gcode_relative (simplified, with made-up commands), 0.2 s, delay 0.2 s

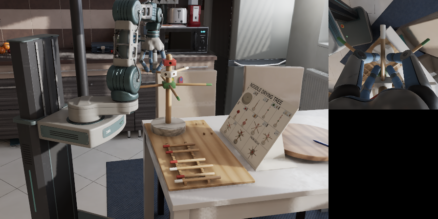R 177 412 1069, 0 0 -100, 84 55 0, 32, tips 0 -26 157, 25 0 157, 0 26 157, -25 0 157. Base. Camera 816 -1087 1439, -34 88 -34, 93 36 1

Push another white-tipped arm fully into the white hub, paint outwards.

G91 G1 X-0.4 Y-1.0 Z11.3 A0.0 B0.0 C0.0 S33.0
